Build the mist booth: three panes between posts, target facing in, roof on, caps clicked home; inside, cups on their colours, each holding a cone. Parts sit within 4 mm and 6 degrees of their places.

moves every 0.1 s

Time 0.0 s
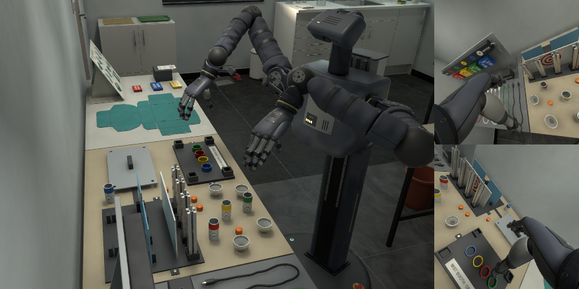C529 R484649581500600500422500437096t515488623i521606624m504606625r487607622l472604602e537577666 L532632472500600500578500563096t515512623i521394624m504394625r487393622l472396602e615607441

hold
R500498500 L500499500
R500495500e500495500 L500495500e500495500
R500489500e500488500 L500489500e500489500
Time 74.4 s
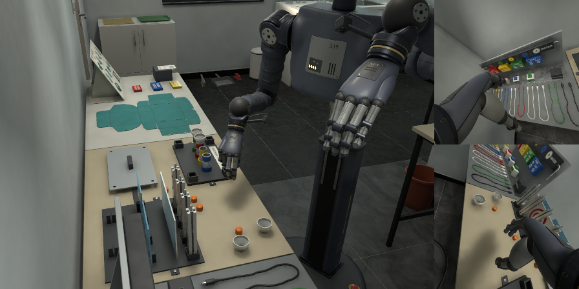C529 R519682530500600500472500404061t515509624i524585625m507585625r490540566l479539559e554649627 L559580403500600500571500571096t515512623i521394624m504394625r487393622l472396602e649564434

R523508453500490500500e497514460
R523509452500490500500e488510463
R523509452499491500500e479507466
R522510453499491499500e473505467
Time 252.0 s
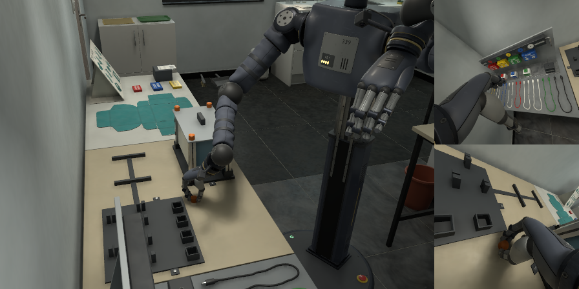C529 R481706526500600500412500548017t514528625i524560626m507561626r490540566l478539559e514634591 L573580416500600500571500571096t515512623i521394624m504394625r487393622l472396602e662564447

Rt501508498i499495499m499498499
Rt502515496i499493498m499497497r500500497l501500498
Rt502513497
Rt502512497i499493498m500495498l501501497
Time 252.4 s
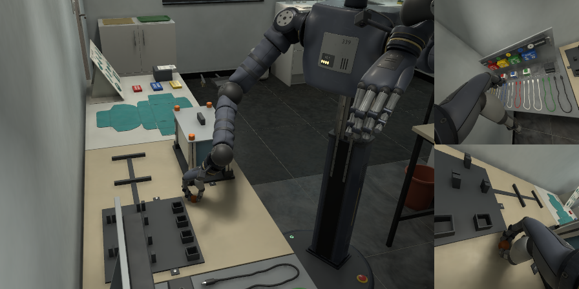C529 R481706526500600500412500548015t515530624i524559626m506561625r490540564l479539558e514634591 L573580416500600500571500571096t515512623i521394624m504394625r487393622l472396602e662564447

Rr500500497
Rt502512497i498492498l500500498
Rr500500497l500500498
R500499500t502513496r500500497l500500498
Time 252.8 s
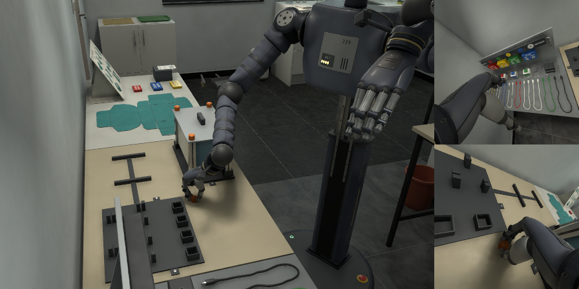C529 R481706526500600500412500548015t515530624i524558626m506561625r491540561l479540555e514634591 L573580416500600500571500571096t515512623i521394624m504394625r487393622l472396602e662564447

R500492500l500501498
R500483500t502514496m500494498r499501497l500501498
R501470501i498492497l500501498
R501459503i498491497l500501498e486489510
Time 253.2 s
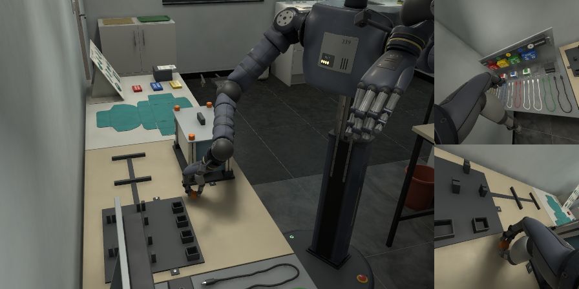C529 R482699527500600500412500548015t515530624i524559626m507561625r490541557l478541552e512633593 L573580416500600500571500571096t515512623i521394624m504394625r487393622l472396602e662564447

R504453505t502515496r500501499e484487512
R506451508t502516496m499493497e486488513
R510451513r500502499e488489515
R513453516e486485515
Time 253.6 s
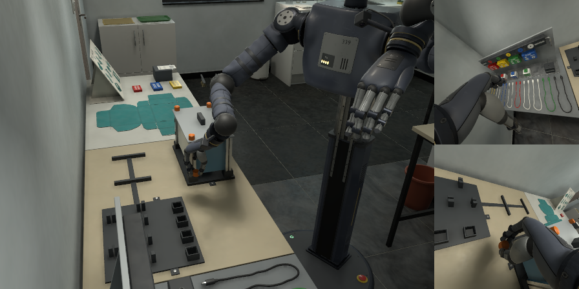C529 R484678530500600499412500548015t514530624i524559626m506561625r490542556l478542551e506627599 L573580416500600500571500571096t515512623i521394624m504394625r487393622l472396602e662564447

R515460518500500500500e472465513
R516467520e465448511
R517470525e469445511
R522471530e475447513
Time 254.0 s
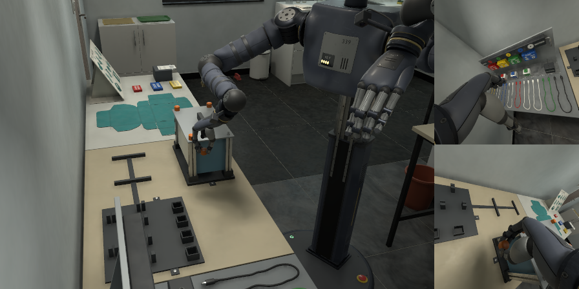C529 R491662539499600499412500548015t514530625i524559626m506561625r490543556l478542551e494609604 L573580416500600500571500571096t515512623i521394624m504394625r487393622l472396602e663564448

R526473535e482452514
R529478538e488460515
R531485539e493469514
R530492539e496477514
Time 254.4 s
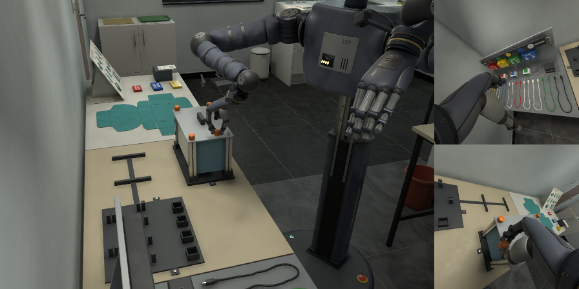C529 R503652555499600499412500548015t514530625i524559626m506561625r490543556l478542551e488591611 L573580416500600500571500571096t515512623i521394624m504394625r487393622l472396602e662564447

R525499534e498484511
R518506524e500494505
R511509513e500500502
Re500502501
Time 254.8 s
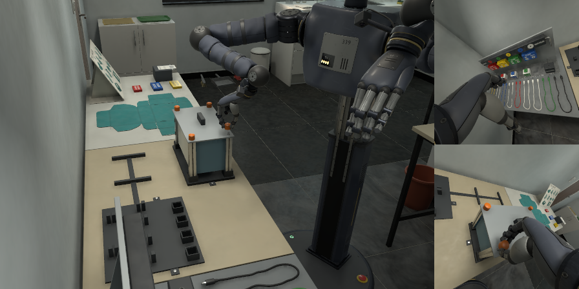C529 R512653566500600499412500548015t514530625i524559626m506561625r490543556l478542551e487588615 L573580416500600500571500571096t515512623i521394624m504394625r487393622l472396602e662564447

R501502500
R500501500
hold
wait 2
R501503501
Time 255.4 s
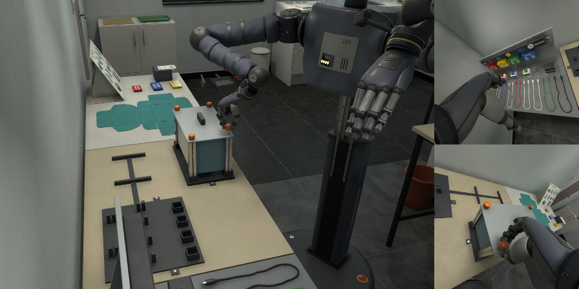C529 R512654566500600499412500548015t514530625i524559626m506561625r490543556l478542551e487588615 L573580416500600500571500571096t515512623i521394624m504394625r487393622l472396602e662564447

R501506501
R501508500
R501508500
R500507500
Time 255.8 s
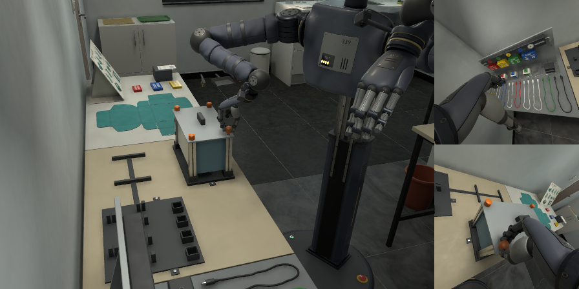C529 R512657566500600499412500548015t514530625i524559626m506561625r490543556l478542551e487590614 L573580416500600500571500571096t515512623i521394624m504394625r487393622l472396602e662564447

R500506500
R500504501
Ri498490496
hold
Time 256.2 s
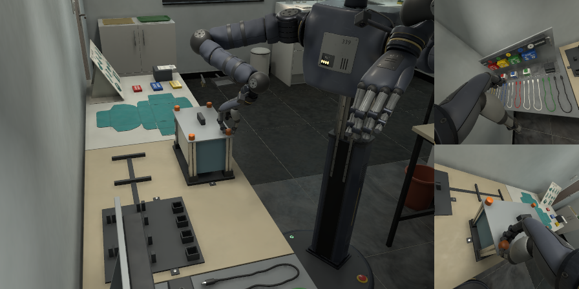C529 R512659566500600500412500548015t514530625i524558626m506561625r490543556l478542551e488591614 L573580416500600500571500571096t515512623i521394624m504394625r487393622l472396602e662564447

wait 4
R500500501
hold
hold
hold
Rt501508498i499495499m500497499
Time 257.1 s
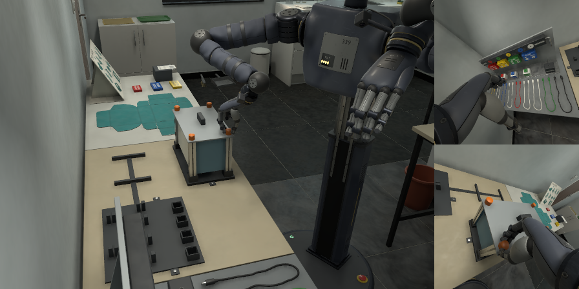C529 R512659567500600499412500548015t514530625i524558626m506560625r490543556l478542551e488591614 L573580416500600500571500571096t515512623i521394624m504394625r487393622l472396602e662564447

Rt500501500i500499500m500499500
Rt500498500i500501500m500502500
Rt500497500i500503500m500503500
Rt500497500i500504500m500504500
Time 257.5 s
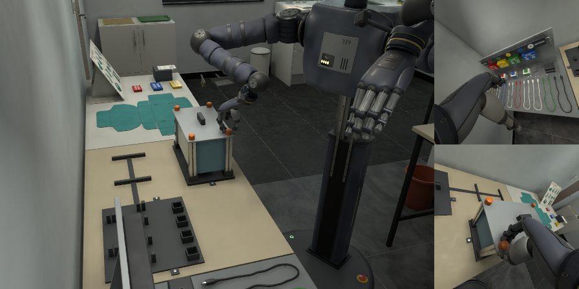C529 R512659567500600500412500548020t514527625i524561626m506563626r490543556l478542551e488591614 L573580416500600500571500571096t515512623i521394624m504394625r487393622l472396602e662564447

Rt500496500i500508500m500505500r500499502l500499501
Rt501499500r500497503l500500503
Rt501501499i500504499r500499505l500499504
Rr500499504l500499503
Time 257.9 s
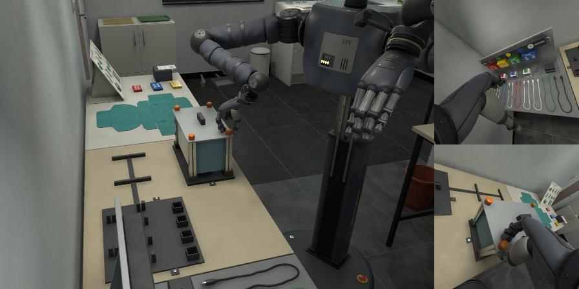C529 R512659567500600500412500548027t515526624i524567626m506567626r490541560l478541554e488591614 L573580416500600500571500571096t515512623i521394624m504394625r487393622l472396602e662564447

Rl501498505
Rt500501500r500500502
Rr500500502l501499503
Rr500500502l500500502
Rr500500502
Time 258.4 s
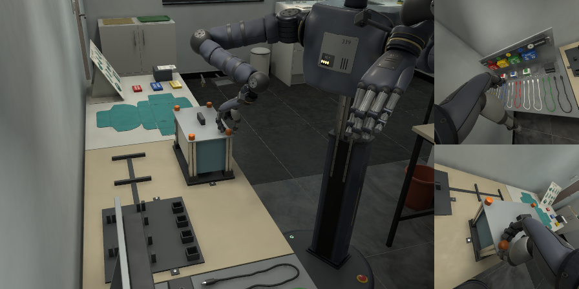C529 R512659567500600500412500548025t515527624i524567625m506567626r490541564l478539559e488591614 L573580416500600500571500571096t515512623i521394624m504394625r487393622l472396602e662564447

Rr500500502
R500496500r500500502
R500489500
R500484500
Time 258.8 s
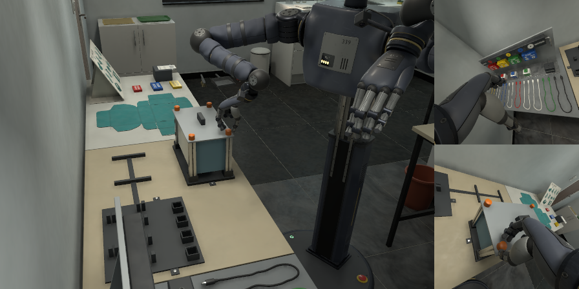C529 R512656567500600499412500548025t515527624i524567625m506567626r490541566l478539560e488590615 L573580416500600500571500571096t515512623i521394624m504394625r487393622l472396602e662564447

R501483501
R500486500
hold
R500499500
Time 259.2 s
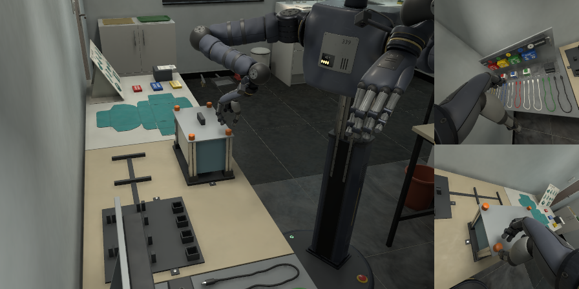C529 R512651567500600499412500548025t515527624i524567625m506567626r490541566l478539560e487587615 L573580416500600500571500571096t515512623i521394624m504394625r487393622l472396602e662564447

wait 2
Rt504502500i500504501
Rt527513498i502524501m501512503r500499507l501500501
Rt546532486i502548492m500544502r498507532l500500516
Rt546550469i502559480m499563493r494547553l493521540
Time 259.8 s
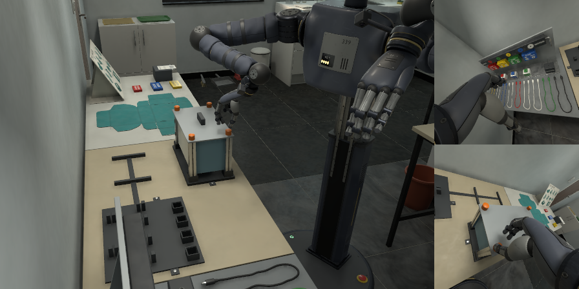C529 R512651567500600499412500548034t541539622i526591626m507583629r491539577l479538563e487588615 L573580416500600500571500571096t515512623i521394624m504394625r487393622l472396602e662564447

Rt522558457i501551472m498569475r491591533l482563537
Rt496549462i500529480r490593500l481581508
Rt489528478r499560478l485558490
Rt493509493i498499502m499504496r502520486l496518491
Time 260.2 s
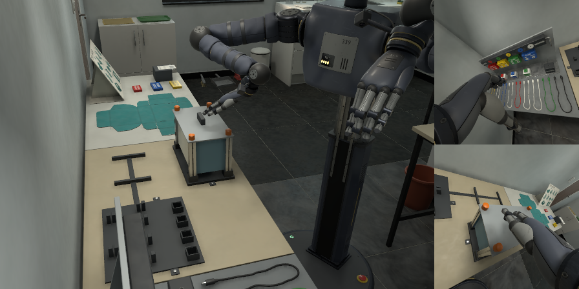C529 R512651567500600499412500548031t562601576i527642599m505651606r480637604l459615593e487588615 L573580416500600500571500571096t515512623i521394624m504394625r487393622l472396602e662564447

Rt497493506i493477519m499478515r503497503l498501499
Rt493478513i490445528m499431519r503456520l503479511
Rt482465512i493421521m501401487r506413503l512442505
Rt470456501i497435508m502420457r507412464l518429480
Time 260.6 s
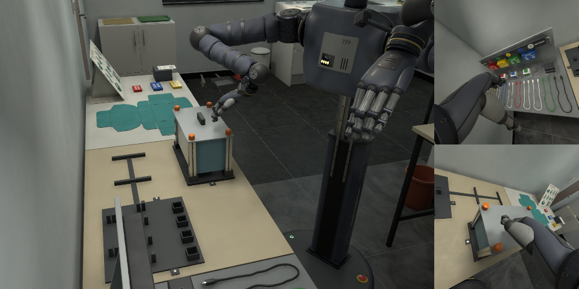C529 R512651567500600499412500548000t551582588i517590628m504582623r485595620l463591603e487588615 L573580416500600500571500571096t515512623i521394624m504394625r487393622l472396602e662564447

Rt472464494i500461498m503461455r505446447l514447458
Rt481476495i501486497r502484461l510480463
Rt492491496i500497499m500498493
Rt497497498i500496499m500500495l501500495
